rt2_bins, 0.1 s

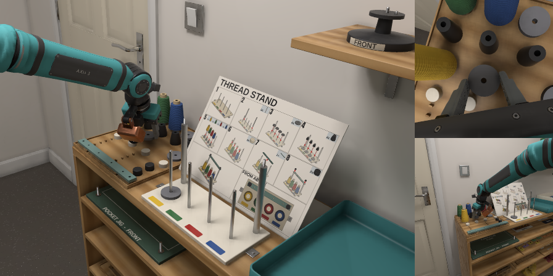R 721 -74 43, 37 9 -93, 24 -97 0, 52. Camera -221 -841 648, 77 44 -46, 52 -86 4

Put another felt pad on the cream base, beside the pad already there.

0 115 116 138 128 128 122 145
